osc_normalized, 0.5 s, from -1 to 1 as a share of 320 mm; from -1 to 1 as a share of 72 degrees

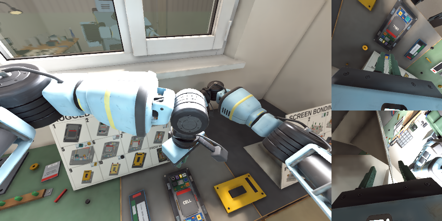R 568 -71 192, -38 88 -26, -84 -21 51, 63. L 362 -60 172, -1 0 -100, -61 79 0, 13. Base. Head -3 41. Camera 190 -4 537, 75 -4 -66, -5 -100 0

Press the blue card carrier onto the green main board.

[0.000, 0.000, 0.000, 0.000, 0.000, 0.000, -0.15, -0.020, -0.081, -0.318, 0.002, -0.002, -0.289, 1.00, 0.000, 0.000, 0.000, 0.000, 0.000]
